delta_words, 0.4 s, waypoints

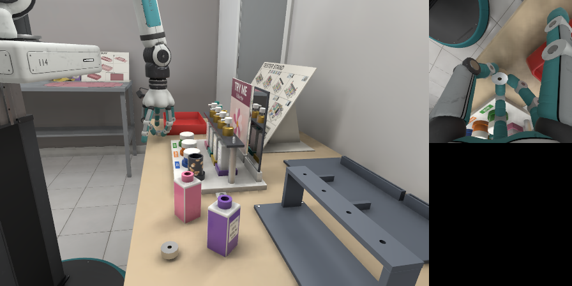R -183 269 869, 0 100 0, 100 0 -2, 20, tips 0 -19 146, 96 -31 142, 10 14 146, -11 15 146, -90 -29 145. Base. Camera 299, 1 33 94, 100 -3 0

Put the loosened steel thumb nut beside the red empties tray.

R right 1 down 16 away 1 tipaway 0 close 2t500499500i500500500m500501500r500501500l500500500 B500500500
